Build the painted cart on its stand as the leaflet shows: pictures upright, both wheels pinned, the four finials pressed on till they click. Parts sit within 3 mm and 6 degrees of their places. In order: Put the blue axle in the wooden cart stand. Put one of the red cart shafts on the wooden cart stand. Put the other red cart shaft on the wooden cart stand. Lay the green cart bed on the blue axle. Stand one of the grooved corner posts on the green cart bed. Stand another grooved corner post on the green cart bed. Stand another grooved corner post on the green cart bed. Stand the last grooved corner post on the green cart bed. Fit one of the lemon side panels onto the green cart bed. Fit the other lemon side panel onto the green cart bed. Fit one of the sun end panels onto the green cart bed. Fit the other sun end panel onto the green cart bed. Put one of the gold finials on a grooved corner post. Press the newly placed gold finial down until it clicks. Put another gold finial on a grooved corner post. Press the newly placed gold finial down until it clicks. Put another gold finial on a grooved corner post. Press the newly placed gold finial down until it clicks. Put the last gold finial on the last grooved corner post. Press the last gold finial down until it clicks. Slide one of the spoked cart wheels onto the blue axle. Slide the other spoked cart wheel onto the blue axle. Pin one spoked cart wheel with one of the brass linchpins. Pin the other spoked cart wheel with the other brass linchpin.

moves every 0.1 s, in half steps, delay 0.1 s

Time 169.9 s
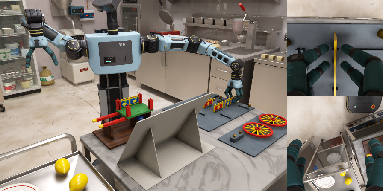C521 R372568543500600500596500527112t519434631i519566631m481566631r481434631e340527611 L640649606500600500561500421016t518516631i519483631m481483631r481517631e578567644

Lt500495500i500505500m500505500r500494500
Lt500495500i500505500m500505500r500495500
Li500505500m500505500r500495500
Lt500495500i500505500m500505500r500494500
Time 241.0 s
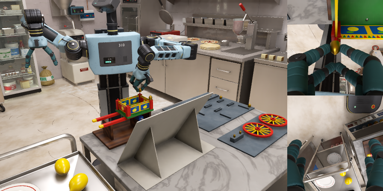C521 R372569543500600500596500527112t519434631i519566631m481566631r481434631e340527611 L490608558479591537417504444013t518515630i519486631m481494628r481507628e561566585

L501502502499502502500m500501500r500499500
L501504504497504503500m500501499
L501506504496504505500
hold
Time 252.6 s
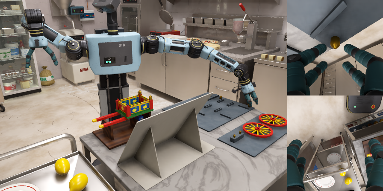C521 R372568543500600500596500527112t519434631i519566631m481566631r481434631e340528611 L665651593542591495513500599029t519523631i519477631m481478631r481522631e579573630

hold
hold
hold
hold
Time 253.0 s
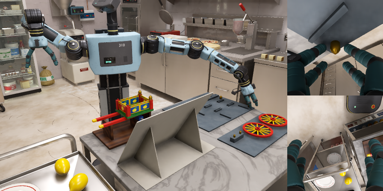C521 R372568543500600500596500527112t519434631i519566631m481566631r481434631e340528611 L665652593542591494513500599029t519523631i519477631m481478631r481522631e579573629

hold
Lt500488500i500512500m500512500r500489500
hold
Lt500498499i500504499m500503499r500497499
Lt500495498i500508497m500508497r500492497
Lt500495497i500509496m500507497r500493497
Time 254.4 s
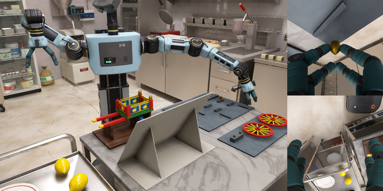C521 R372568543500600500596500527112t519434631i519566631m481566631r481434631e340528611 L661644592541591495517498599014t519515630i519485631m481493628r481508628e579567638

L361420461511540512500t500491497i500514494m500506497r500494497
L348428457513546512500t500490496i500516493m500508496r500493496
L340436455513548512500t500489496i500518493m500509496r500491496
L336444454513552514500t500489495i500519492m500510495r500491496
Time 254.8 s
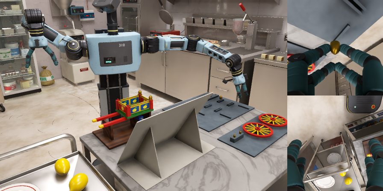C521 R372568543500600500596500527112t519434631i519566631m481566631r481434631e340528611 L641632586534594492537494593013t519514630i519485630m481494628r481506627e577565652

L333448452513554514500
L333452452512556516500
L332454454510558515500
L332454454510558515500e499502498
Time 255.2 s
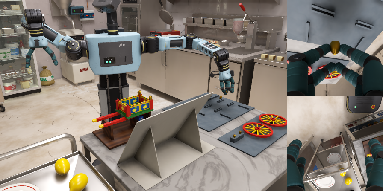C521 R372568543500600500596500527112t519434631i519566631m481566631r481434631e340528611 L615624579526596490562492578012t519514630i519485631m481494628r481506628e575564656

L332456454508560515500e501502488
L333456452506562514500e507500477
L333456452506562516500e512496468
L330456454504562516500e513494456
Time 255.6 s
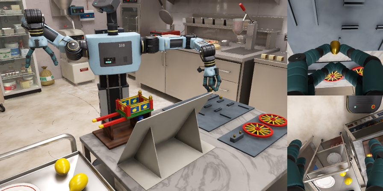C521 R372568543500600500596500527112t519434631i519566631m481566631r481434631e340528611 L590617571516598487584494555012t519514630i519485631m481494628r481506628e576564654

L330456454502564515500
L330458454500564515500
L332458454498564514500
L330460454496564513500
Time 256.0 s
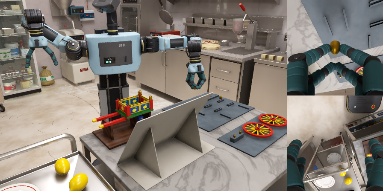C521 R372568543500600500596500527112t519434631i519566631m481566631r481434631e340528611 L564610564505599485597499524012t519514630i519485631m481494628r481506628e578563645

L330462454494564513500e507480406
L330464454492564512500e502476394
L330466454490562512500e496472388
L330468454488562511500e486474379
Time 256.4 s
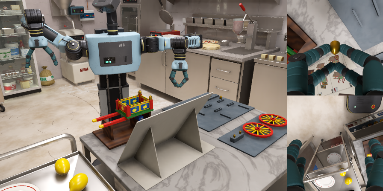C521 R372568543500600500596500527112t519434631i519566631m481566631r481434631e340528611 L538604556494598482599505491012t519514630i519485631m481494628r481506628e579560629

L328470453488560511500e477470374
L328472453486558511500
L326474455485558510500
L326478455485556510500
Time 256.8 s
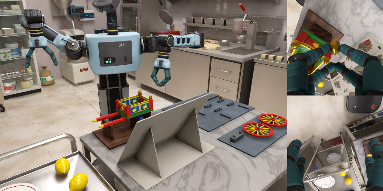C521 R372569543500600500596500527112t519434631i519566631m481566631r481434631e340528611 L512600548484597480591507460012t519514630i519485631m481494628r481506628e575555609

L326482455483554509500
L326488453483552509500
L328496453481550509500
L337512458483544508500e407498397
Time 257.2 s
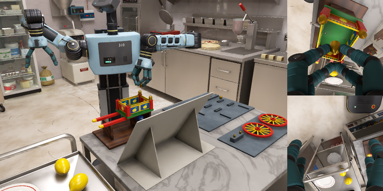C521 R372569543500600500596500527112t519434631i519566631m481566631r481434631e340528611 L485597540474594478576506436012t519514630i519485631m481494628r481506628e563553589

L356528464483538508500
L393550475486530506500
L431564486488522505500
L464554494493514504500
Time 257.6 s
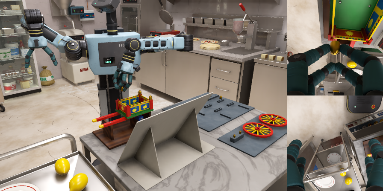C521 R371569543500600500596500527112t519434631i519566631m481566631r481434631e340528611 L464602534468592477562502421012t519514630i519485631m481494628r481506628e551555578

L485534500
hold
Lt500494498i500514494m500504498r500496498
Lt500497500i500509497m500499501r500501501
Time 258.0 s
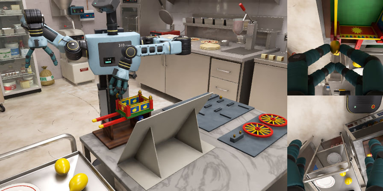C521 R372569543500600500596500527112t519434631i519566631m481566631r481434631e340528611 L461608534465591476558501419012t519514630i519485631m481494628r481506628e550558577

hold
hold
Lt500494498i500508497
L503500503
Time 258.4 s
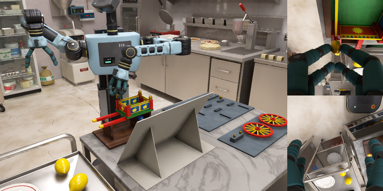C521 R372569543500600500596500527112t519434631i519566631m481566631r481434631e340528611 L461608534465591476558501419014t519516631i519486630m481493629r481508629e551558577

hold
L503500503
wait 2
L501502504498502499500
L501504504496502499500
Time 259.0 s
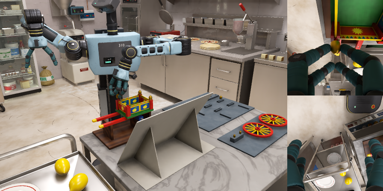C521 R372569543500600500596500527112t519434631i519566631m481566631r481434631e340528611 L461608534465591476558501419014t519515631i519486631m481493629r481508629e551558577

hold
hold
hold
hold
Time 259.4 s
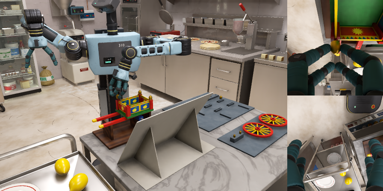C521 R372569543500600500596500527112t519434631i519566631m481566631r481434631e340528611 L461609534466591475557499418014t519515631i519486631m481493629r481508629e551558577

L499500502
hold
L499502502
hold
L501504502
L501508502
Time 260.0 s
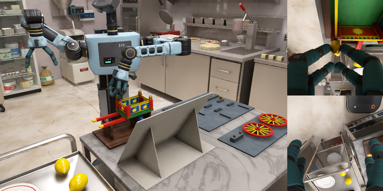C521 R372569543500600500596500527112t519434631i519566631m481566631r481434631e340528611 L461609534466591475557499418014t519515631i519486631m481493629r481508629e551558577

L501512502
L501512502
hold
hold
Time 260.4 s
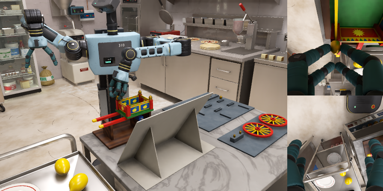C521 R372569543500600500596500527112t519434631i519566631m481566631r481434631e340528611 L461611534465590475557499418014t519515631i519486631m481493629r481508629e551559577

hold
hold
Lt500497499i500504499
Lt500501500i500499500m500499500
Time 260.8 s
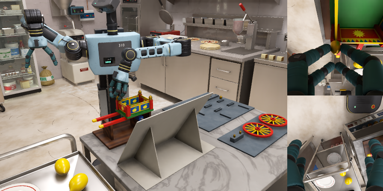C521 R372569543500600500596500527112t519434631i519566631m481566631r481434631e340528611 L461611534466591475557499418014t519515631i519486631m481493629r481508629e551559577

Lt500502500i500498500m500498500r500502500
Lt500504500i500496500m500495500r500505500
Lt500507500i500493500m500489501r500511501
Lm500489502r500512502
Lt500503500i500496500m500490502r500510502
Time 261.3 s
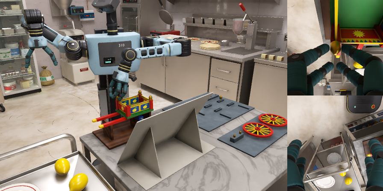C521 R372569543500600500596500527112t519434631i519566631m481566631r481434631e340528611 L461611534466591475557499418024t519521631i519480631m481486629r481514629e551559577

hold
L499484502503500488500r500504501
L495458503511500470500m500498500
L485452510527498452500
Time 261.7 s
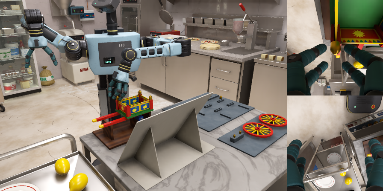C521 R372569543500600500596500527112t519434631i519566631m481566631r481434631e340528611 L461610534468592476557499418029t519523631i519478631m481479631r481521631e548557575

L468470522542498442500
L465492527545500447500
L474502524534500464500
hold
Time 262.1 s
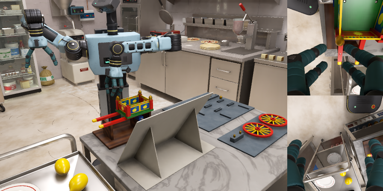C521 R371569543500600500596500527112t519434631i519566631m481566631r481434631e340528611 L457606536495600495557499418029t519523631i519478631m481478631r481522631e530551568

hold
L502498507501500498500
hold
hold
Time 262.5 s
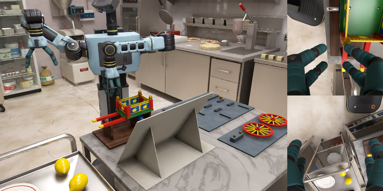C521 R372568543500600500596500527112t519434631i519566631m481566631r481434631e340528611 L457606538500600500557500418029t519523631i519478631m481478631r481522631e527550567

L499504502
L499508502
L501516502
L503520503
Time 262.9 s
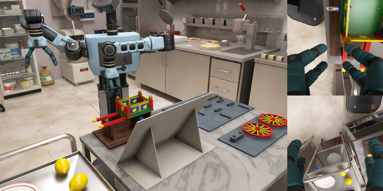C521 R372569543500600500596500527112t519434631i519566631m481566631r481434631e340528611 L456607538500600500557500418029t519523631i519478631m481478631r481522631e527551567

L501522504
L501526504
L501526502
Lt500505502
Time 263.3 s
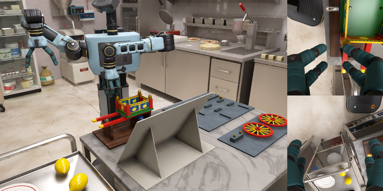C521 R372568544500600500596500527112t519434631i519566631m481566631r481434631e340528611 L456609538501600499557499418024t518518629i519478631m481478631r481522631e527551567

Lt500508504
L504514499t500512505
L504494499t500514506
L504474499t500516506
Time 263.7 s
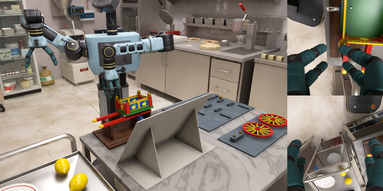C521 R371569544500600500596500527112t519434631i519566631m481566631r481434631e340528611 L456609538501600499557499418020t518514628i519478631m481478631r481522631e527551567

L504474499t500516505
hold
Lt500498499
Lt500493498
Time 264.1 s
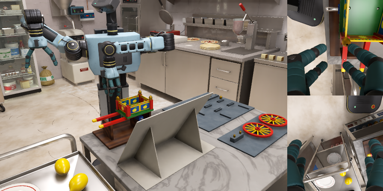C521 R372569543500600500596500527112t519434631i519566631m481566631r481434631e340528611 L457606537500600500557500418037t518531634i519478631m481478631r481522631e527550567

Lt500492498
hold
L504494501t500498499
L512472503500498500500
